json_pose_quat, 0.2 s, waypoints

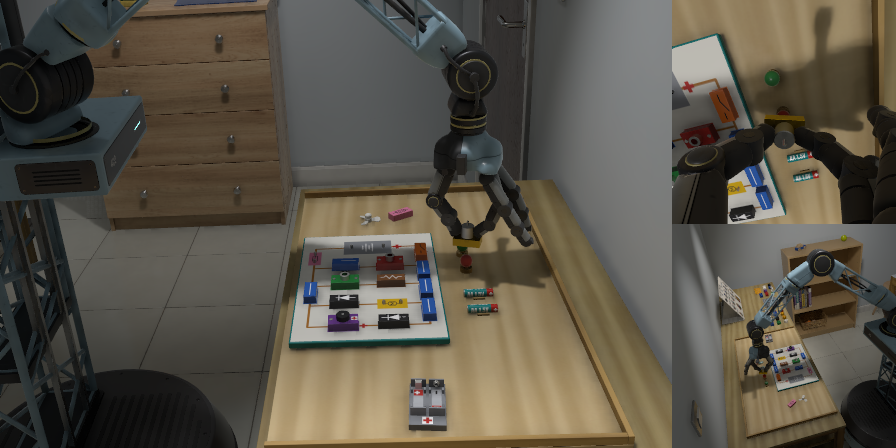R 801 -152 101, 1 0 -100, 94 -35 1, 18, tips 0 -21 175, 30 96 176, 0 20 177, -30 105 172. Base. Camera 578 -1379 708, -1 90 -43, 100 -2 -6
{"arm": {"position": [0.801, -0.152, 0.101], "rotation": [0.004, 0.820, 0.572, 0.004], "gripper": 0.018, "thumb": [0.000, -0.021, 0.175], "index": [0.030, 0.096, 0.176], "middle": [0.000, 0.020, 0.177], "ring": [-0.030, 0.105, 0.172]}, "base": [0.000, 0.000, 0.000]}

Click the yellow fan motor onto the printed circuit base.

{"arm": {"position": [0.720, -0.220, 0.101], "rotation": [-0.001, 0.766, 0.643, 0.001], "gripper": 0.003, "thumb": [0.000, -0.010, 0.171], "middle": [0.000, 0.003, 0.171], "ring": [-0.030, 0.107, 0.171]}, "base": [0.001, 0.000, 0.000]}
